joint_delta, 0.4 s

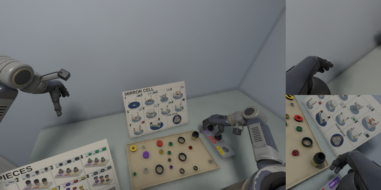R joints 80 48 -53 64 70 -81 -67, 443 -509 95, 0 0 -100, 84 54 -1, 47, tips 15 16 124, 24 78 125, 6 78 126, -10 41 66, -21 39 59. L joints 39 77 -52 92 51 -98 34, 567 210 365, 0 0 -100, -100 0 0, 96, tips 15 12 123, 21 -106 124, 4 -106 125, -13 -107 122, -28 -104 102. Torso joints 684. Base. Camera 117 -22 716, 76 -19 -63, -24 -97 0

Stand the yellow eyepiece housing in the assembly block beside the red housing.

R488460463593467524594501t500500500i500500500m500500500r500500500l500500500 L500500500501500500500500 B500500500
